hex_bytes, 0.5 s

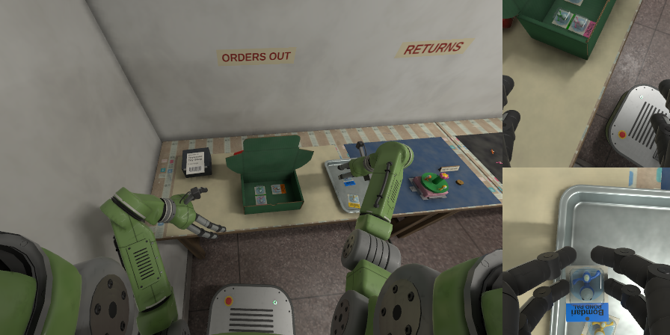R 399 681 469, -8 91 40, 98 0 20, 12, tips 18 -16 144, 18 12 143, -18 24 146, -18 -23 146. L -135 593 254, 51 80 32, 48 4 -88, 126, tips 18 74 147, 18 -74 147, -18 -74 147, -18 74 147. Base. Camera 1565, 0 81 59, 100 0 0

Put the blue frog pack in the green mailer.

84B30165A7E17D786FE8D8008008008008008008008008008008008007FB7FD7FD800800800000800800800800800800800800800800800800800800800
